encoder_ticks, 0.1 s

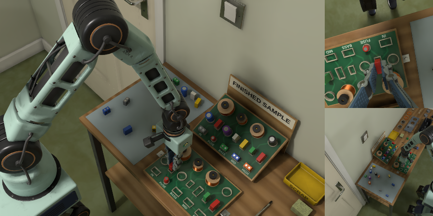R joints 20 37 -1 123 2 21 -22, 403 -143 58, 0 0 -100, 1 100 0, 13. Torso joints 391. Base. Camera -57 -614 1131, 42 48 -77, 74 -67 -1
2278,2464,2037,3444,2070,2282,1795,13,391,0,0,2048

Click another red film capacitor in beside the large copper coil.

2278,2473,2038,3442,2071,2275,1795,0,391,0,0,2048
